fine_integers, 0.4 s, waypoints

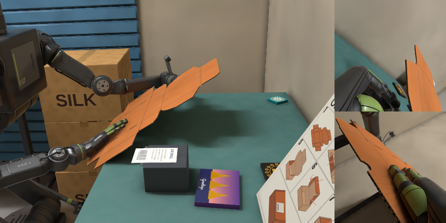R 416 -56 705, 76 32 -57, 27 64 72, 30, tips 57 104 74, 27 143 96, 5 154 101, -18 145 97, -40 123 85. L 650 152 877, -7 -100 5, -99 7 -10, 0, tips 14 -41 123, 21 -51 125, 4 -49 125, -12 -51 122, -28 -53 109. Base. Camera 721 -1141 1297, -10 92 -38, 99 9 -5
41558,-5627,70489,7484,21692,8061,3003,5652,10358,7444,2701,14344,9639,455,15378,10127,-1780,14490,9707,-4018,12313,8524,65009,15222,87690,10712,-12767,12495,0,1413,-4123,12348,2141,-5079,12544,370,-4949,12495,-1225,-5098,12173,-2799,-5284,10921,0,0,0

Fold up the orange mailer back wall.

41733,-5717,69957,7605,21883,7799,2692,5590,10312,7486,2701,13943,10138,447,14991,10503,-1722,14367,9923,-4013,12327,8544,64235,12190,91171,8932,-15432,14733,0,1504,-4395,12262,2107,-4851,12460,394,-4854,12513,-1224,-5104,12172,-2793,-5290,10920,-6,20,13
